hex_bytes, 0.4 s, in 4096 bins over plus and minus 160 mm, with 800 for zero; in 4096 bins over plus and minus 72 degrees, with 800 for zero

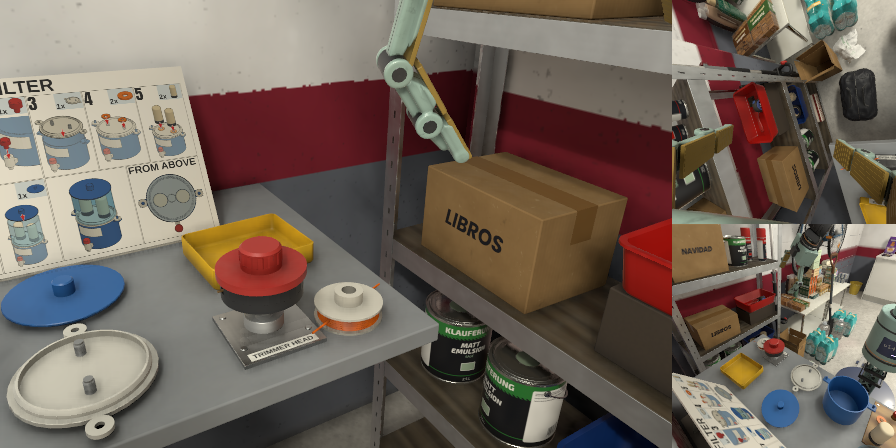R 184 84 433, 52 82 24, -84 54 -1, 176. Camera 423, 1 42 91, 100 -1 0

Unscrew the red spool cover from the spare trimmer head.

5F9A597787C77C1AF5000
